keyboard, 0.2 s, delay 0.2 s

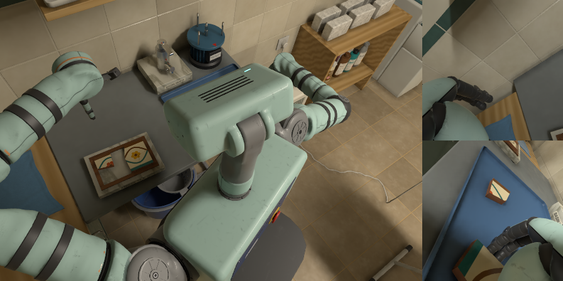R 219 997 831, -1 100 0, -97 -1 -23, 44, tips 13 10 105, 18 66 105, 3 66 105. L -297 618 481, 0 100 0, 80 0 -60, 81, tips 13 10 103, 18 -89 104, 3 -90 105. Base. Camera 1016, 4 84 53, 100 -5 0

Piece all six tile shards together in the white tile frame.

R> a13 r22 s9 x16 index 0 -1 0
